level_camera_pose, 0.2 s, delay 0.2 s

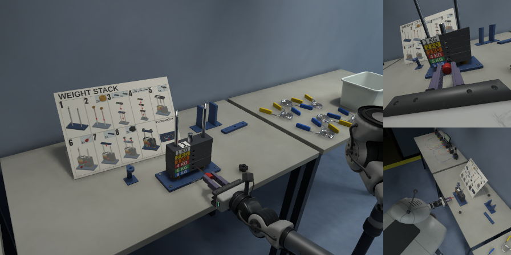R 83 581 711, -58 1 81, 81 2 58, 20. Base. Camera 652, 2 49 87, 100 -4 0
R521645428442501581581502558020 B500500500

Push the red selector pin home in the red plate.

R520645429442501582582502558000
